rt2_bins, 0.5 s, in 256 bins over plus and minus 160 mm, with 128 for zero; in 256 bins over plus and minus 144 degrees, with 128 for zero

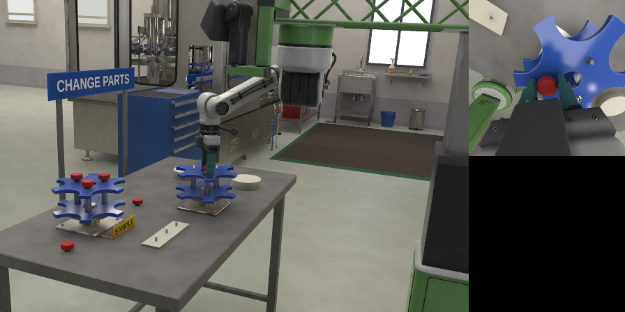R 681 -221 159, 0 0 -100, 66 -75 0, 41. Base. Camera 60 1253 604, 33 -91 -24, -94 -35 5

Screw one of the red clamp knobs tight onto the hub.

0 127 128 128 128 128 182 145 128 128 128
